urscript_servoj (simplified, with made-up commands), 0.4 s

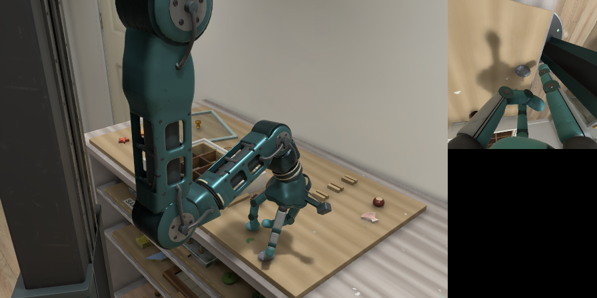R joints -33 -10 121 -11 -86 -157, 291 128 81, -22 -3 -97, -96 -14 22, 66, tips 0 28 114, 38 22 164, -45 26 153. Torso joints 808. Base. Camera 58 -644 694, 14 88 -45, 99 -16 -1
servoj([-0.5690, -0.1794, 2.1192, -0.1841, -1.5041, -2.7447])
rq_move(141)
set_thumb([0.000, 0.028, 0.114])
set_index([0.038, 0.022, 0.164])
set_middle([-0.045, 0.026, 0.153])
set_torso([0.808])
set_base([0.000, 0.000, 0.0000])

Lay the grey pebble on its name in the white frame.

servoj([-0.5728, -0.1860, 2.1062, -0.1899, -1.4826, -2.7370])
rq_move(136)
set_thumb([0.000, 0.029, 0.106])
set_index([0.046, 0.026, 0.163])
set_base([0.000, 0.000, -0.0006])
